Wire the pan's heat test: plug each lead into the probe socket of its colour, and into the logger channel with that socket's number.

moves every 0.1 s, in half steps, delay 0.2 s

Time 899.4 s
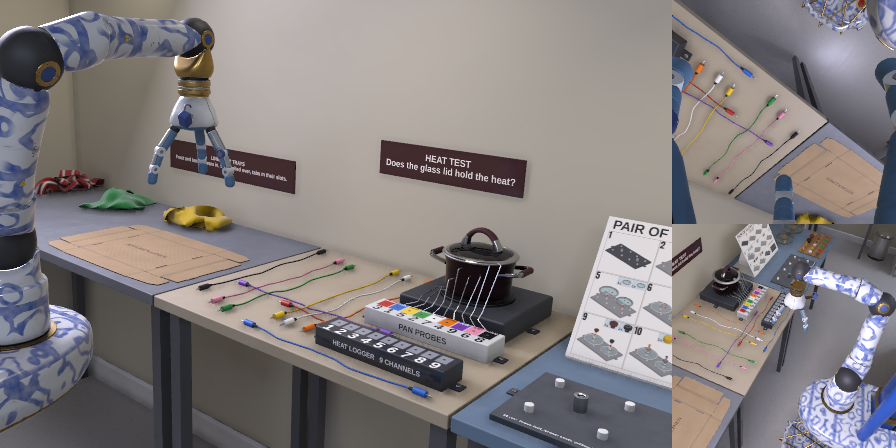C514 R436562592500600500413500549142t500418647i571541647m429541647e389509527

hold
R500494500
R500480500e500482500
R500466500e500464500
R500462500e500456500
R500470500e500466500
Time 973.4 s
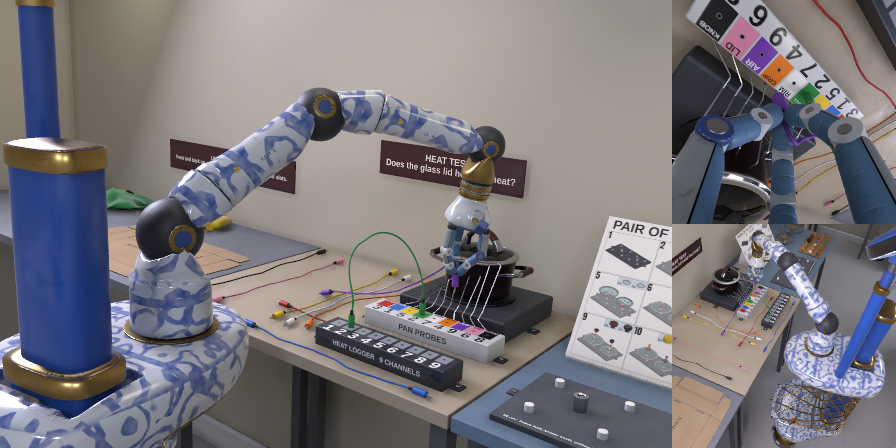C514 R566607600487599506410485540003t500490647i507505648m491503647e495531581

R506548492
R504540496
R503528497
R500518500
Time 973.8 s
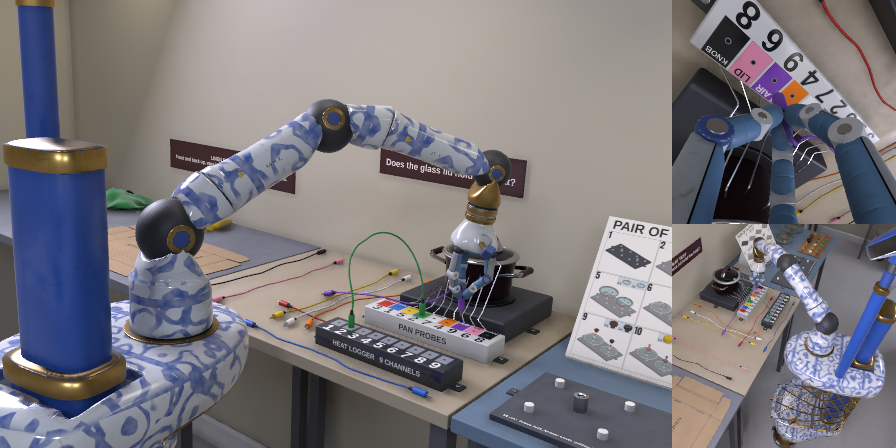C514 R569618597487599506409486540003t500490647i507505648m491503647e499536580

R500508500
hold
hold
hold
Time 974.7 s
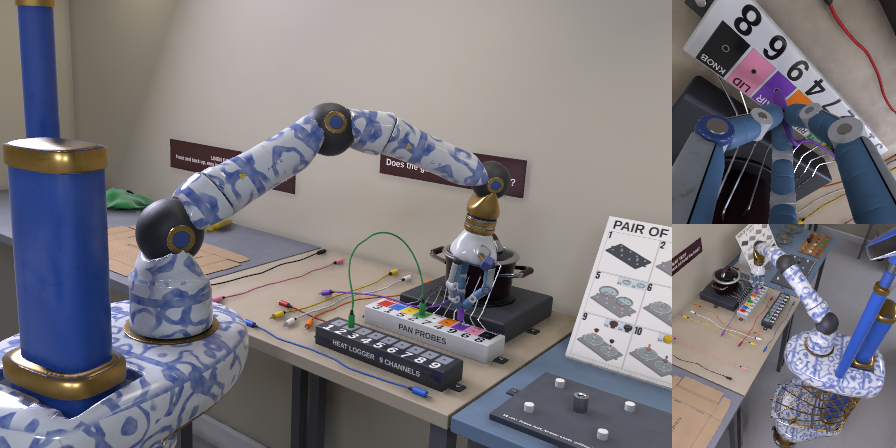C514 R569622597487599506409486540003t500490647i507505648m491503647e500537581

R500502500
hold
hold
R500502500496500487500
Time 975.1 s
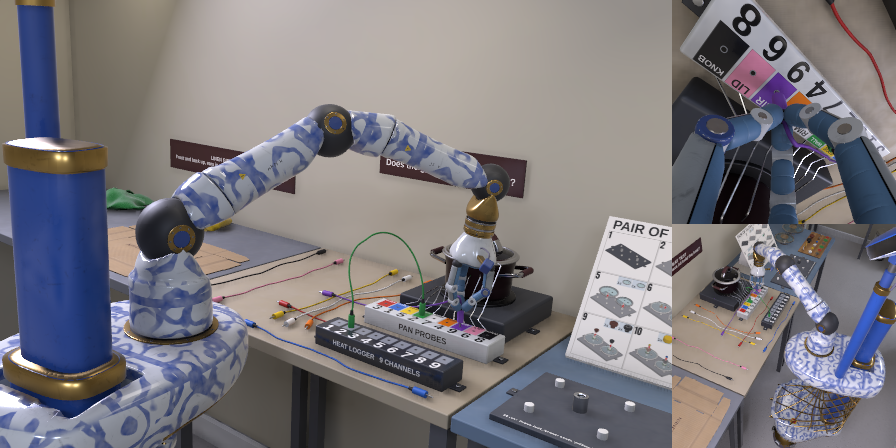C514 R569623597487599506409486540002t500491647i507505648m491503647e500538582

R499506499491500479500
R497514497492500480500
R500522497495500489500
R501528499
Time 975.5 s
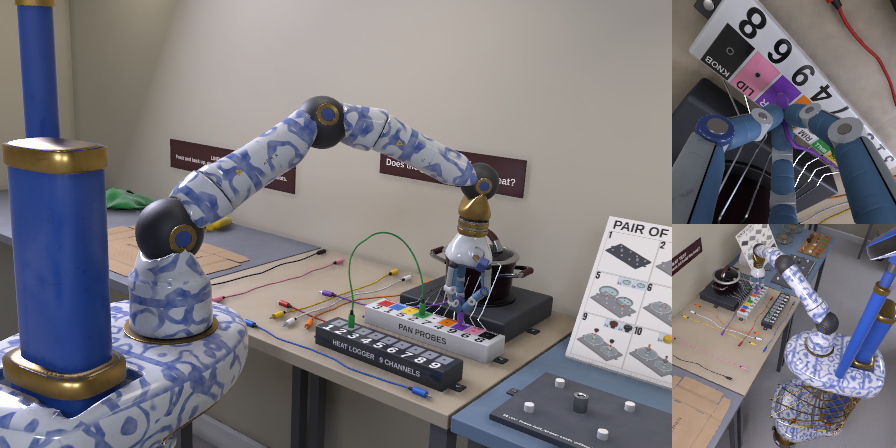C514 R569624597498600502408498540002t500491647i508505648m491503647e495534585

R500530500499500499500t500499500i499500498m503501499
R500522500t500498500i498499497m504502498
R500514500t500497501i498499497m506503498
R500504500i497498497m508504498
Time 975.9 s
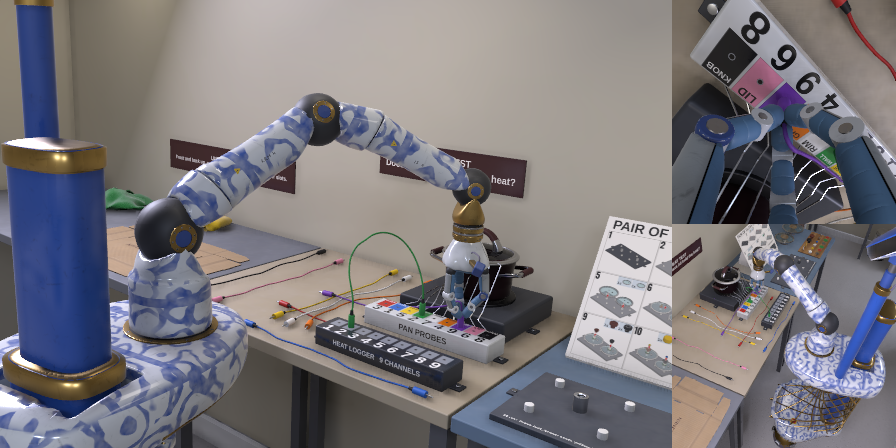C514 R569627597501600501408501540003t500490647i508505646m491503646e494534586

R500494500i496498498m509504499
R500494497t500501500i494497499m509504499
Ri498499501m499497500
Ri498499502m495491500
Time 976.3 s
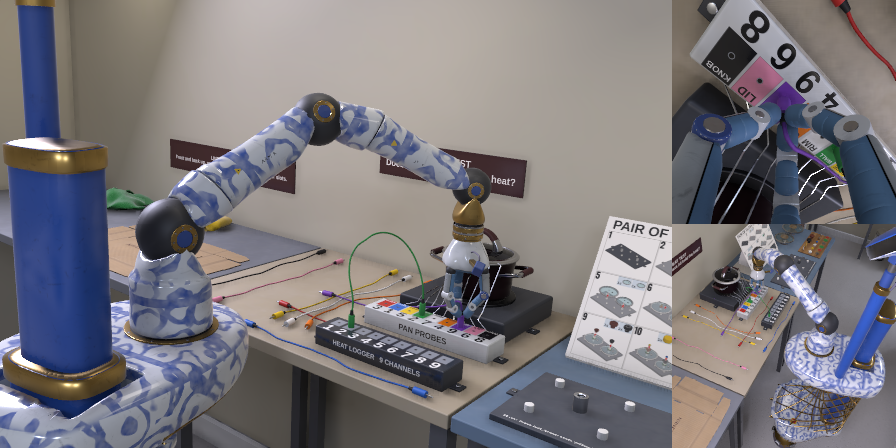C514 R569626597500600501408500540004t500488647i508505646m496509647e494533585

Rt500502499i499498501m491485498
Rt500503499m492483497
Rt500504498i499498499m496484495
Rt500504498i498497497m503494497
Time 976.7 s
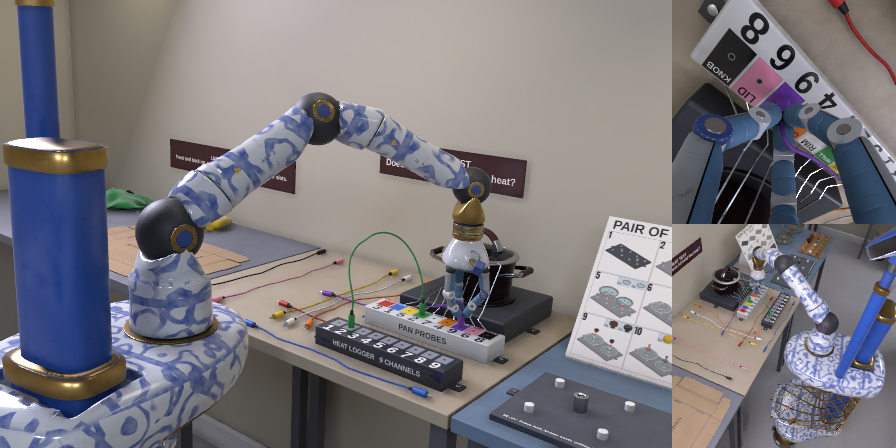C514 R569626597500600501408500540005t500489647i507504648m489501647e494533585

Rt500502499i499498498m503502500
Rt500499500i500501500m501503501
R500496503t500498501i501502501m499503501
R500488503t500497501i502502501m498503501
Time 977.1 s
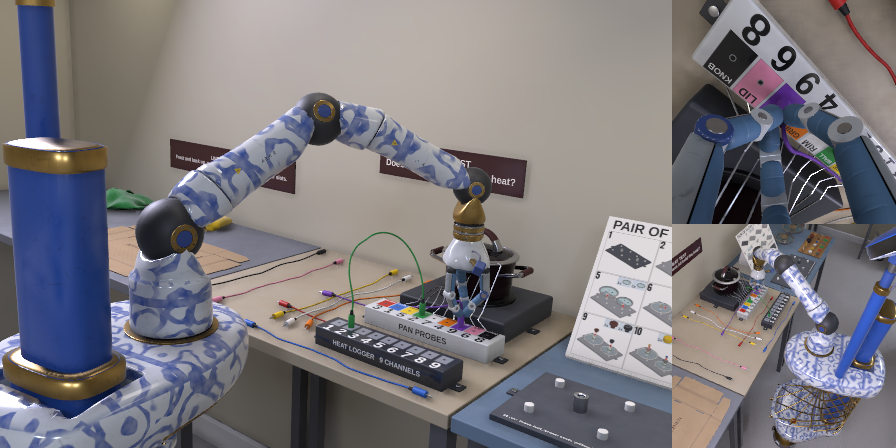C514 R569626597500600501408500540005t500491646i507503647m487493645e494533585

R499476501t500496501
R497456500500502500500t500496500i502502500m498503500
R496436504500506500500i505503500m499506501
R490418510500512500500i504502499m501508500e474474502
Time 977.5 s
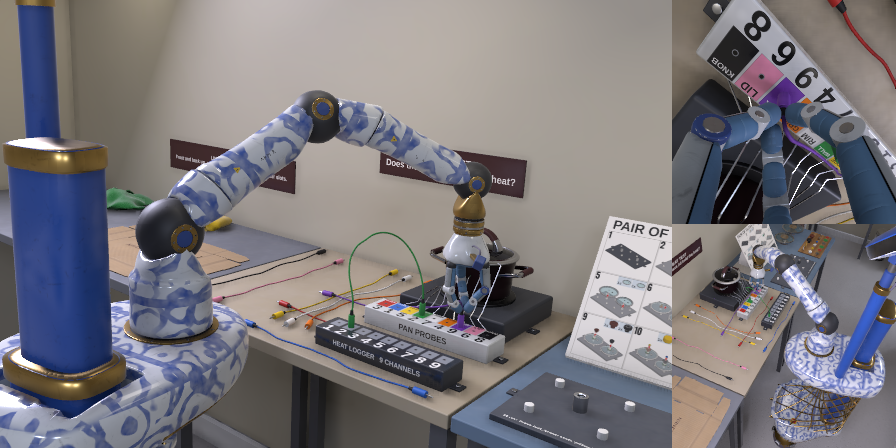C514 R569622597500600501409500540009t500488647i509505648m485496646e493532585

R485404517500520500500m502508501
R475398526500526500500i501500499m502506500
R465406533500530500500
R451430550500532500500m501502500
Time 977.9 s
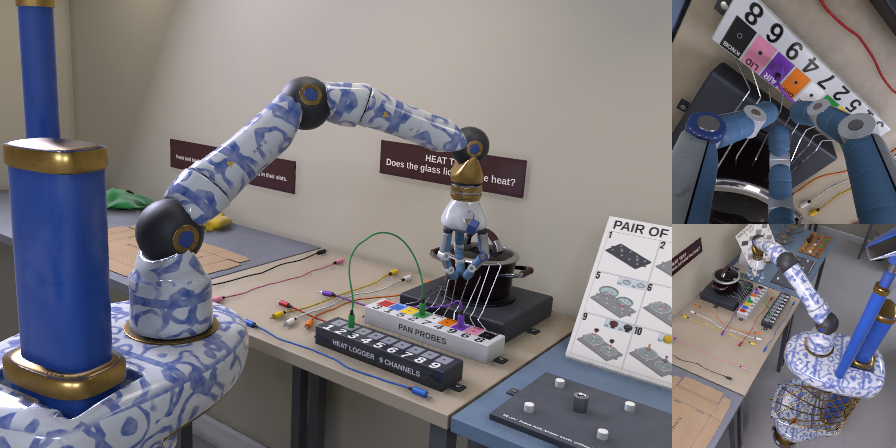C514 R565601600501600501415501553013t500486647i513507647m487505646e486524585

R439456563499532501500
R426482576499532501500
R419502580500532500500e435484536
R419522580500532500500
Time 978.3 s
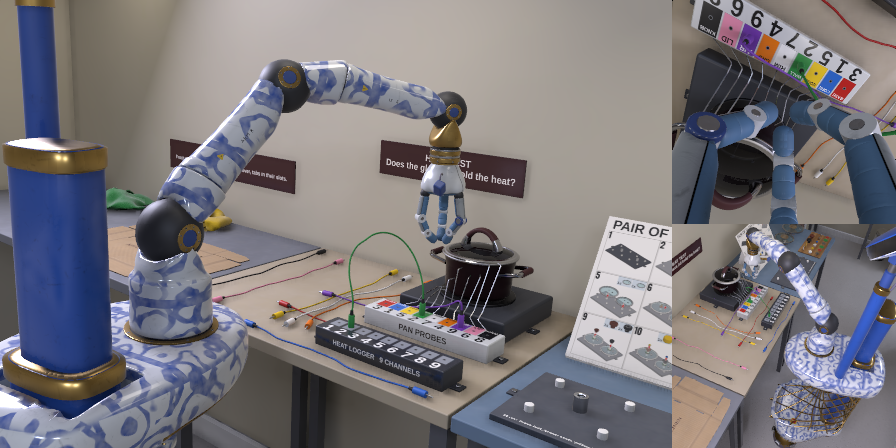C514 R555591611502600500428501569013t500486647i512507647m487507646e478519587

R421540580500532500500
R426554576500532500500
R426564573500530500500
R427568572500530500500
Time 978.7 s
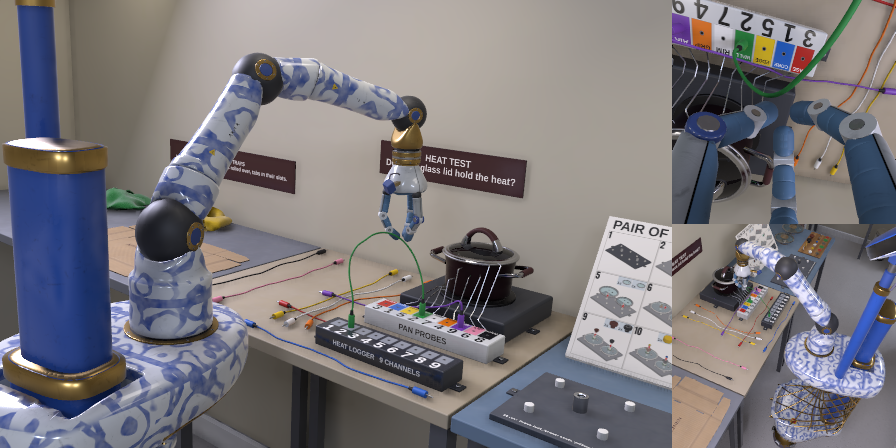C514 R538597628502600500446501584013t500486647i512507647m487507646e465517594

R429568570500532500500e458526546
R429568570501532499500e456532547
R430568572501532499500
R433568566501534499500
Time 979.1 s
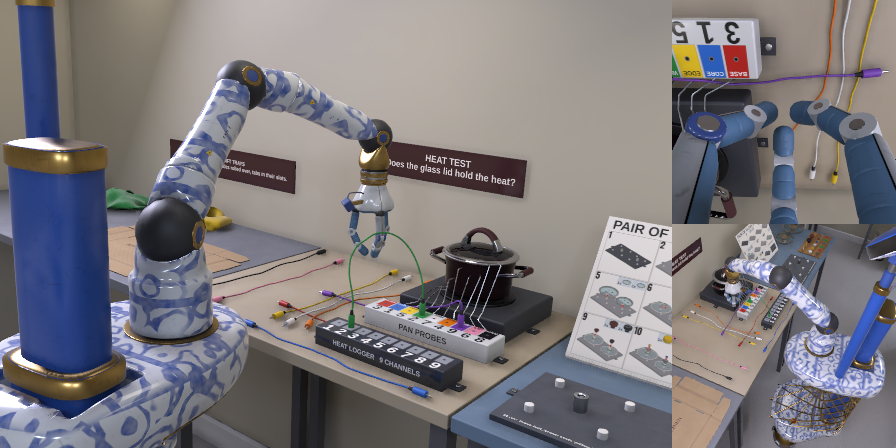C514 R520613645502600499470502595013t500486647i512507647m487507646e454523605

R440566559501534499500
R456562544501532499500
R472552529501528499500
R487536512500522500500
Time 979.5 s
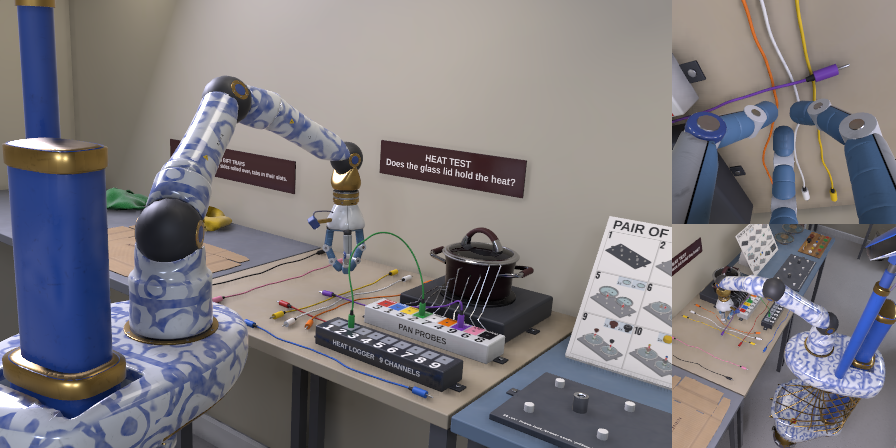C514 R508626656503600498491502600013t500486647i512507647m487507646e448529612

R497520503500514500500
R501508499
R501502499501502499500
hold
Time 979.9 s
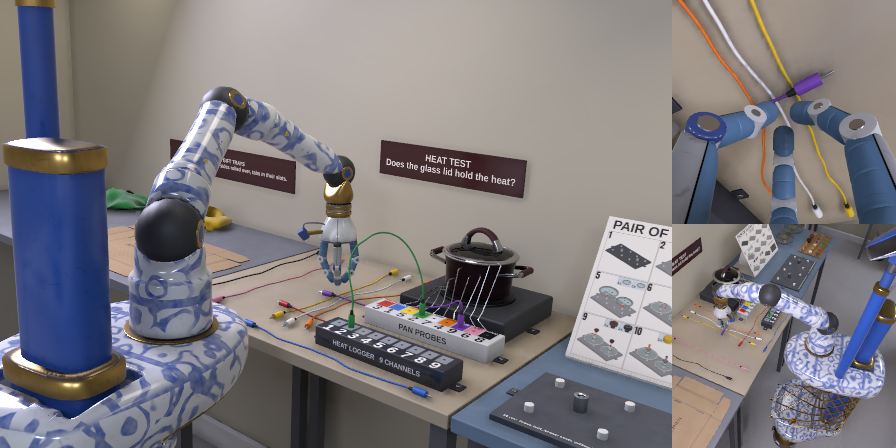C514 R506633659503600498505502600013t500486647i512507647m487507646e446534616

hold
Rt500495500i512507500m496503500
hold
Ri513508500
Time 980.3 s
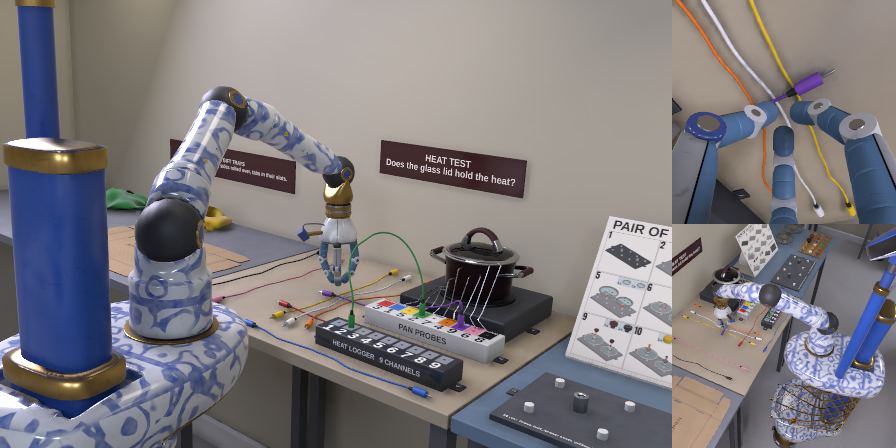C514 R506633659504600498506501600015t500485647i514508647m487507646e446534616

Ri515509501
Ri516509500
Ri514508500
hold
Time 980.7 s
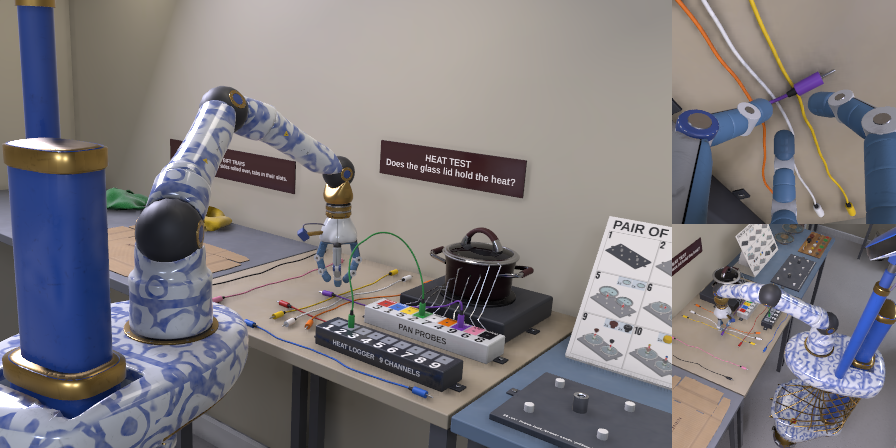C514 R506633659504600498506501600034t500481647i531518647m484510646e446534616

hold
hold
Ri501501500
hold
hold
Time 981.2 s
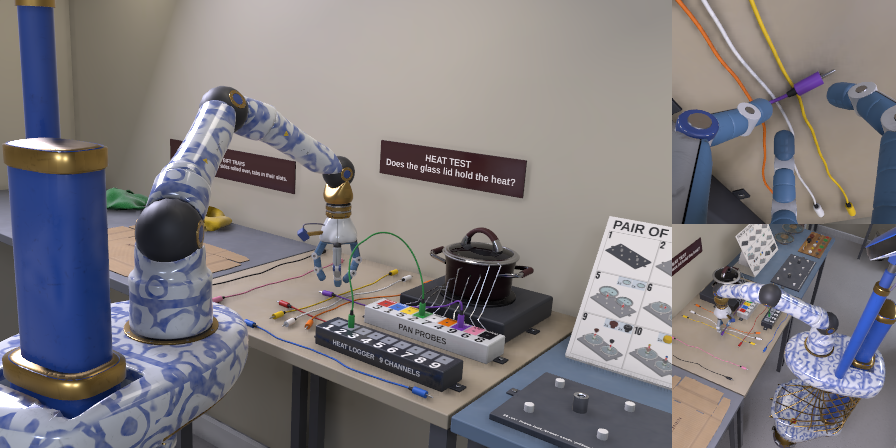C514 R506633659504600498506501600041t500481647i540523647m484510646e446534616

R497512500
R494526500500498500500
R494534500e498518513
R496534501500498500500
R497528500
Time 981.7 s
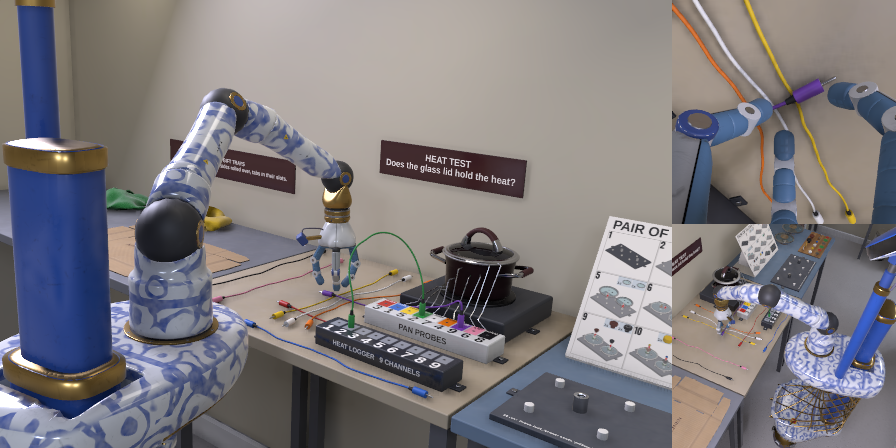C514 R505637659504600498505502600041t500481647i540523647m484510646e446535616

R500518500
Ri501500500
hold
Ri500499500
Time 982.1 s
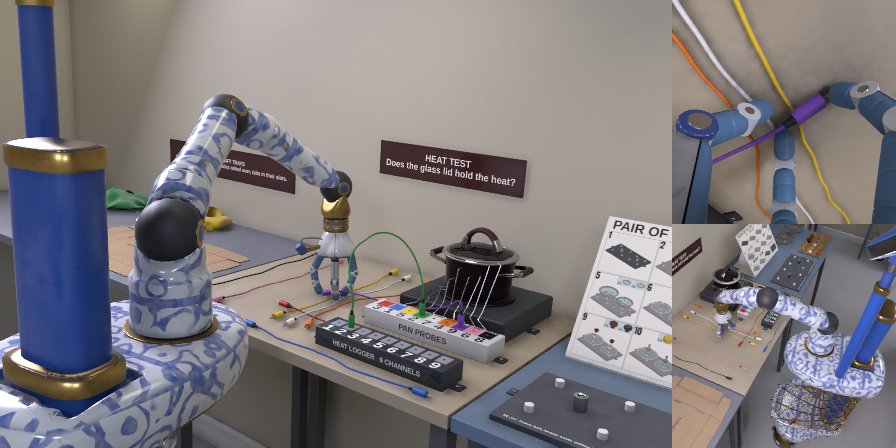C514 R505642659503600498504502600041t500481647i541524647m484510646e446538618

hold
Rt500510500m509495500
Rt500511500i499500500m510494500
Ri498500500
hold
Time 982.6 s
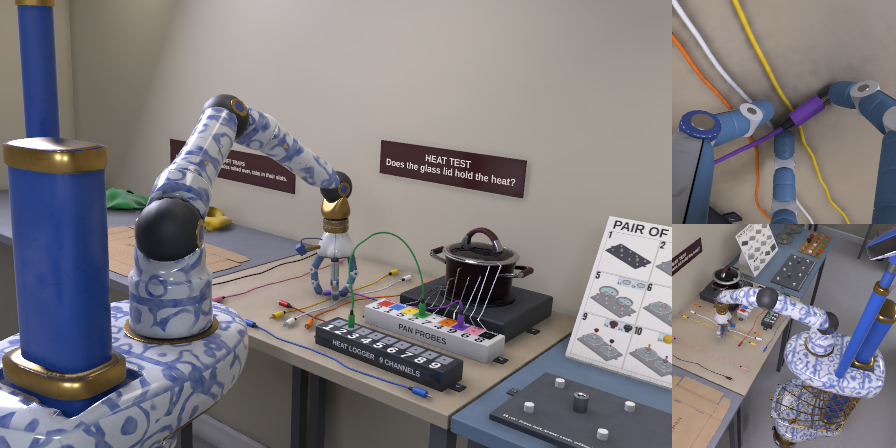C514 R505642659503600498504501600033t500487647i541523647m488507647e446538618

hold
Ri498500500
hold
hold
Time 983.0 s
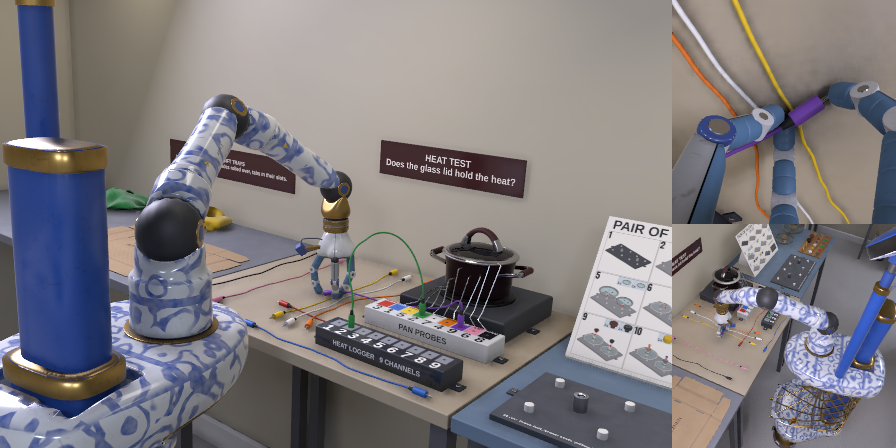C514 R505642659503600498504501600027t500491647i540524647m493504647e446538618

hold
Ri499499501
hold
hold
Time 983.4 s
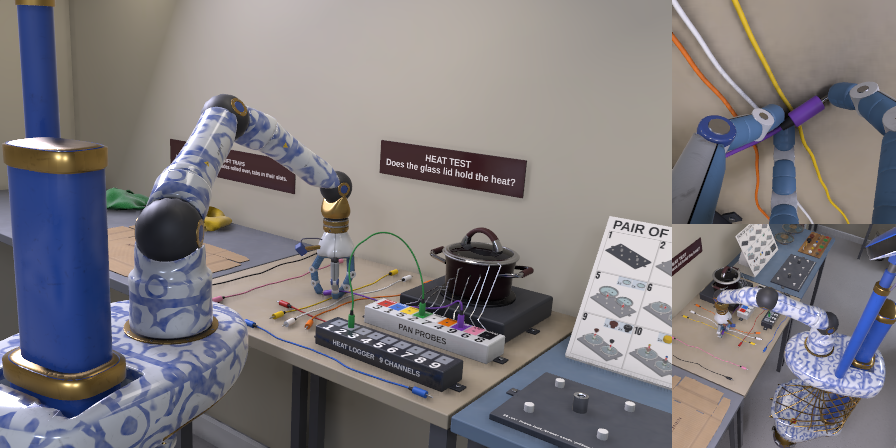C514 R505642659503600498504501600027t500491647i540524647m493504647e446538618

Ri500499500
hold
R501500499507500513500i500500499
R502498496518500527500
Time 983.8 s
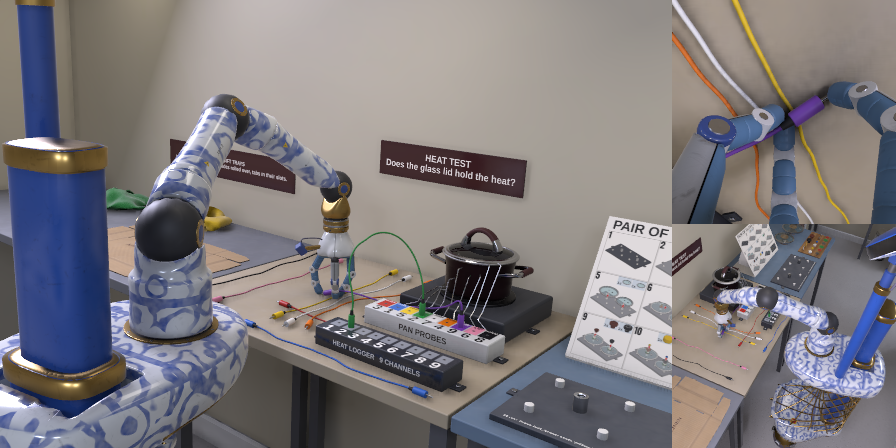C514 R505642659503600498504501600027t500491647i540523647m493504647e446538618

R506494494527500543500
R504490496535500555500e609498461
R506490497539500559500
R506492497541500561500
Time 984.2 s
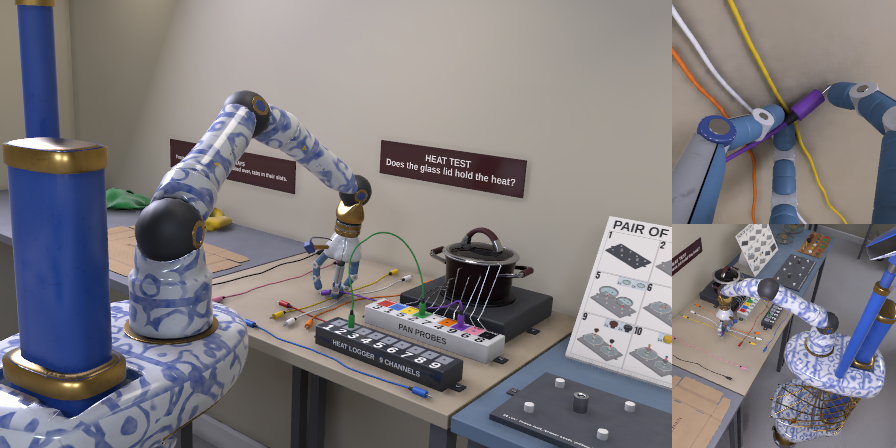C514 R504641659475596515506486599026t500491647i540523646m493504647e463536612

R506494497537500556500
R506496497531500548500
R504496499522500532500
hold
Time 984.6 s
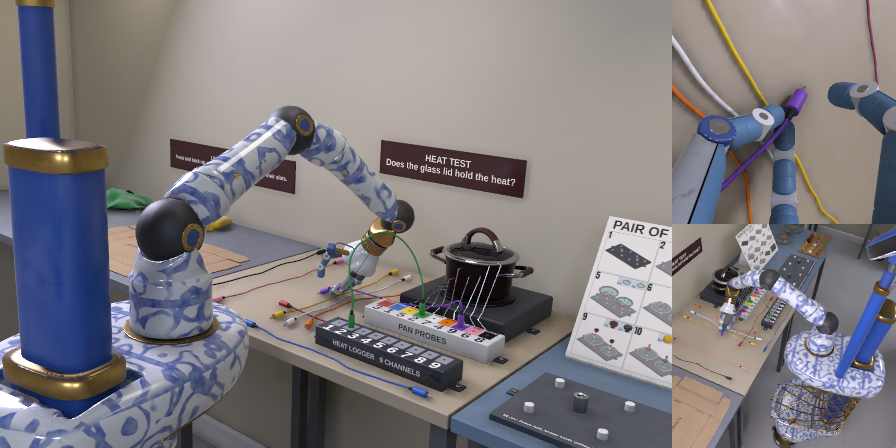C514 R505639659442573537515466593026t500491647i540523646m493504647e484544604

hold
hold
hold
hold
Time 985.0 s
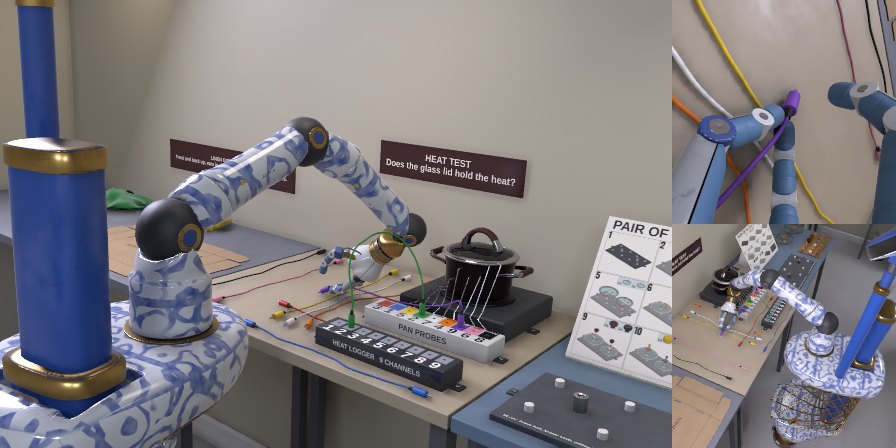C514 R505638659438567540517463591026t500491647i540523646m493504647e487546603

hold
Ri495498500
Ri487492502
Ri490495504
Ri490494504
